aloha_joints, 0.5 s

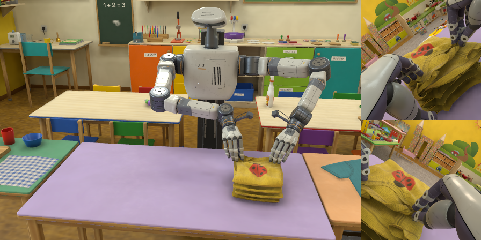R joints 74 2 -90 79 10 -64 92, 659 155 95, 44 22 -87, 88 8 46, 0, tips 15 39 126, 22 53 126, 1 51 127, -12 47 121, -28 49 109. L joints 102 64 -127 95 130 -6 -28, 630 298 83, 27 -29 -92, -86 36 -37, 70, tips 15 -4 125, 21 -89 126, 4 -90 125, -12 -90 122, -27 -90 109. Torso joints 578. Camera 1933 89 752, -92 -13 -37, -13 99 -1
[1.784, 1.119, -2.216, 1.652, 2.262, -0.102, -0.480, 0.73, 0.015, -0.004, 0.125, 0.021, -0.089, 0.126, 0.004, -0.090, 0.125, -0.012, -0.090, 0.122, -0.027, -0.090, 0.109, 1.286, 0.037, -1.579, 1.381, 0.168, -1.125, 1.610, 0.00, 0.015, 0.039, 0.126, 0.022, 0.053, 0.126, 0.001, 0.051, 0.127, -0.012, 0.047, 0.121, -0.028, 0.049, 0.109, 0.578]

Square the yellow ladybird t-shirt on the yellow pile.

[1.784, 1.133, -2.217, 1.663, 2.256, -0.101, -0.483, 0.73, 0.015, -0.004, 0.125, 0.021, -0.089, 0.126, 0.004, -0.089, 0.125, -0.012, -0.090, 0.122, -0.027, -0.092, 0.109, 1.285, 0.049, -1.614, 1.436, 0.088, -1.162, 1.669, 0.00, 0.018, 0.074, 0.109, 0.019, 0.033, 0.118, 0.004, 0.041, 0.121, -0.012, 0.047, 0.121, -0.028, 0.050, 0.109, 0.578]
